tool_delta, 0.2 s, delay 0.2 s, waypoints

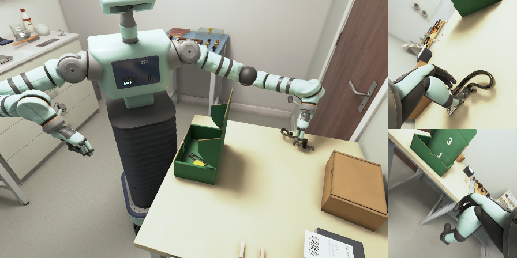R -364 546 529, 0 100 0, 93 0 -36, 21, tips 14 16 90, 14 63 91, 5 37 62. L 449 637 724, 8 100 -4, 41 0 91, 32, tips 13 -17 105, 18 -61 106, 3 -62 105. Base. Camera 677, 1 63 77, 100 -1 0

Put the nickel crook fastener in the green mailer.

R500500500501499500501t500500500m500500500 L500500502500500500495t500496500i500504500m500503500 B500500499
